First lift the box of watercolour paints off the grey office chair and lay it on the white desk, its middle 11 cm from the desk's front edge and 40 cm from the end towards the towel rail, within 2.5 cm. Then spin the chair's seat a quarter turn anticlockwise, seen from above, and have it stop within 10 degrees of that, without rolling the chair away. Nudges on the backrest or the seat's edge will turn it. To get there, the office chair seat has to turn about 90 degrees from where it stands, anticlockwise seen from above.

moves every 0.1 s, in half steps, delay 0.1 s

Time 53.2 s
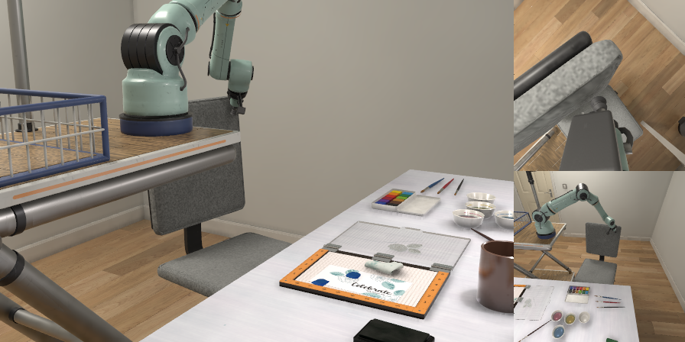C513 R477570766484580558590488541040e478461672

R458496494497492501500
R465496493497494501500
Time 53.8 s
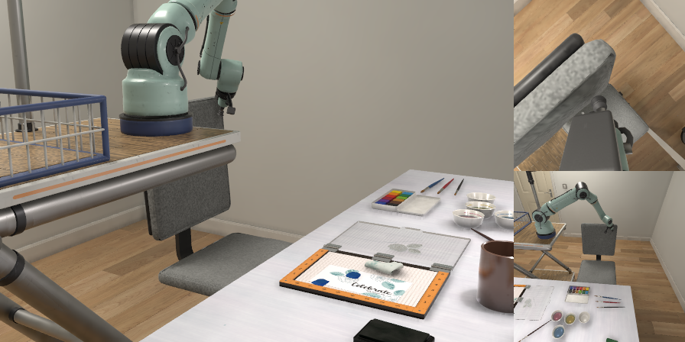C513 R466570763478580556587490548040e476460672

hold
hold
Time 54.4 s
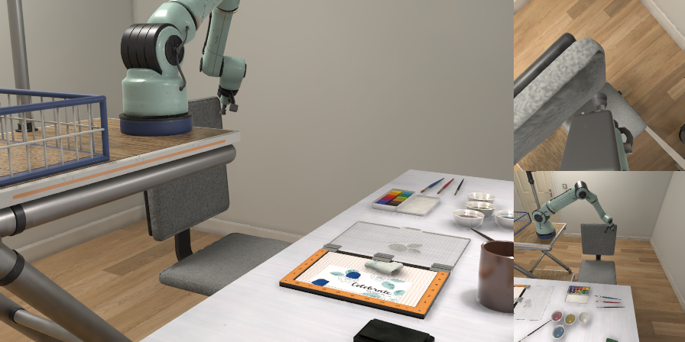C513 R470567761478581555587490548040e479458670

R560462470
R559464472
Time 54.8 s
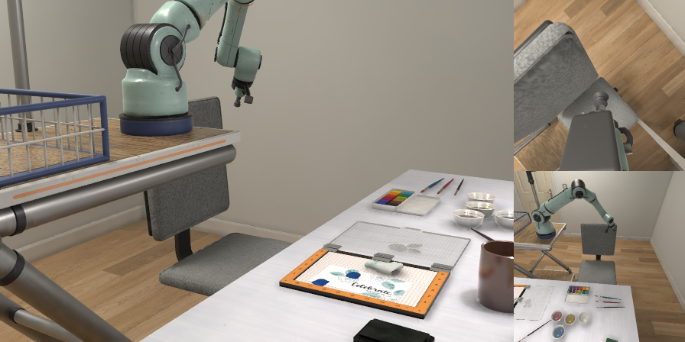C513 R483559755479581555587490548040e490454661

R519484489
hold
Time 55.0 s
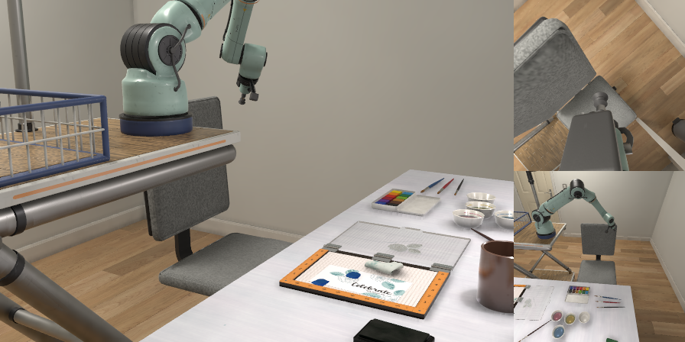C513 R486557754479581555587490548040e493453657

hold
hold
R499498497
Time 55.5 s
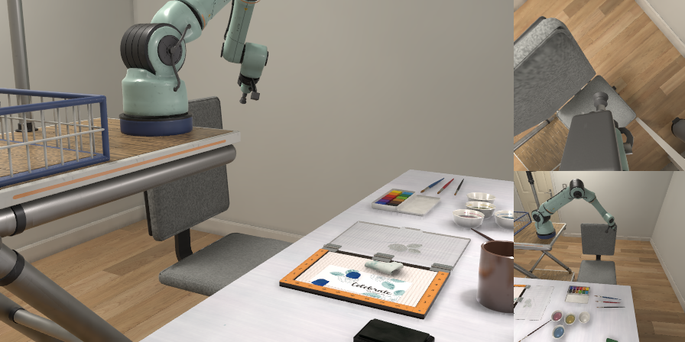C513 R487557753479581555587490548040e494453656

hold
hold
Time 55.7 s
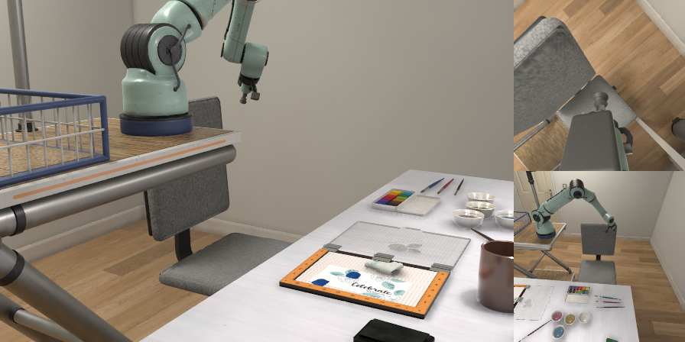C513 R487557753478581555587490548040e494453656

hold
hold
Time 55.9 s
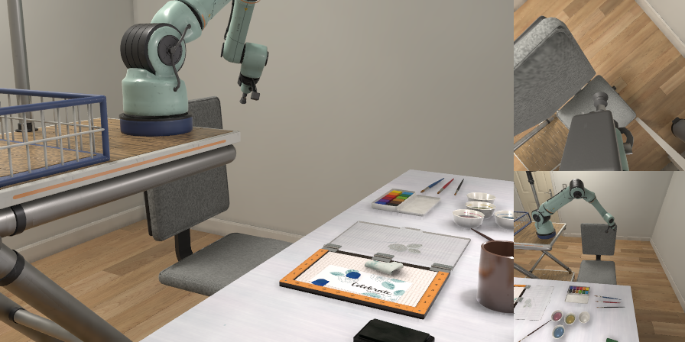C513 R487557753478581555587490548040e494453656

hold
R498498499
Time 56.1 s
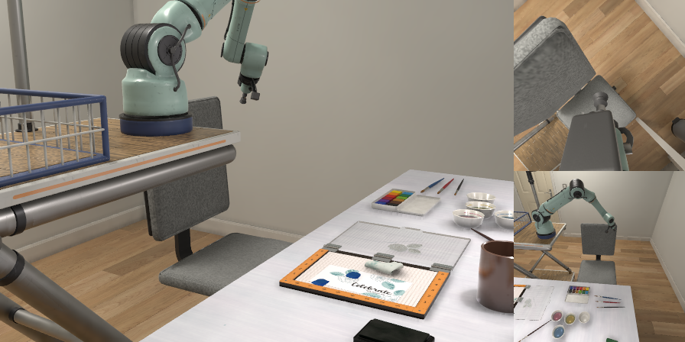C513 R487557753478581555587490548040e494453656

hold
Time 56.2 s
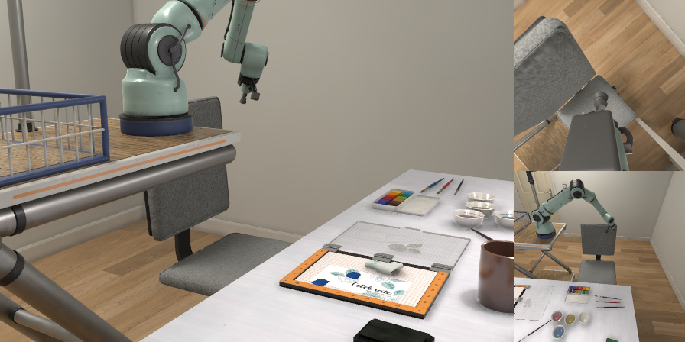C513 R487557753478581555587490548040e494453656

hold
hold
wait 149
done
